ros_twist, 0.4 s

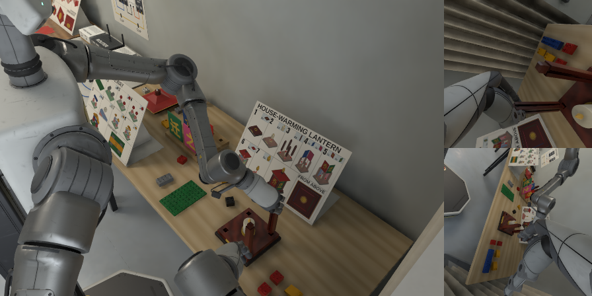R 289 -432 333, 42 -31 -85, 37 92 -15, 104, tips 9 -10 133, 25 112 135, 7 113 135, -11 113 131. L 565 -216 182, 61 8 -79, -18 98 -4, 5, tips 16 -35 134, 18 -64 135, 7 -49 67, -11 -47 60. Base. Camera 61 -699 1031, 40 63 -67, 85 -53 1

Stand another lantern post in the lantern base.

right_twist: {linear: {x: 0.000, y: 0.000, z: 0.000}, angular: {x: 0.00, y: 0.00, z: 0.00}}
right_gripper: {position: 0.104}
right_thumb: {thumb_x: 0.000, thumb_y: 0.000, thumb_z: 0.000}
right_index: {index_x: 0.000, index_y: 0.000, index_z: 0.000}
right_middle: {middle_x: 0.000, middle_y: 0.000, middle_z: 0.000}
right_ring: {ring_x: 0.000, ring_y: 0.000, ring_z: 0.000}
left_twist: {linear: {x: -0.001, y: 0.000, z: -0.005}, angular: {x: 0.00, y: 0.01, z: 0.02}}
left_gripper: {position: 0.000}
left_thumb: {thumb_x: 0.000, thumb_y: 0.000, thumb_z: 0.000}
left_index: {index_x: 0.000, index_y: 0.000, index_z: 0.000}
left_middle: {middle_x: 0.000, middle_y: 0.000, middle_z: 0.000}
left_ring: {ring_x: 0.000, ring_y: 0.000, ring_z: 0.000}
cmd_vel: {linear: {x: 0.000, y: 0.000}, angular: {z: 0.000}}
